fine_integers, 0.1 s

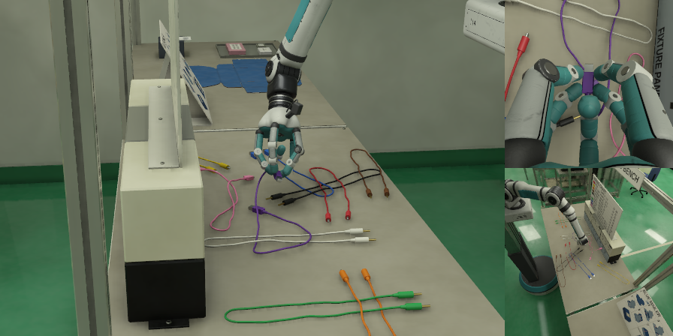R 548 -176 99, 15 63 -76, 77 -55 -31, 22, tips 0 -25 147, 23 -8 147, 8 9 144, 13 -17 93, -13 -6 146. Base. Camera 814 1445 716, -12 -93 -35, -99 13 0
54786,-17551,9865,-23039,-10330,-5622,2245,0,-2468,14683,2288,-768,14665,775,875,14361,1268,-1711,9348,-1303,-632,14564,0,0,0

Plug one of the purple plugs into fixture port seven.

56179,-17824,9798,-24098,-7186,-6622,748,0,-2464,14684,2278,-769,14669,-184,-37,13542,1250,-1734,9368,-194,150,13865,1,-2,0
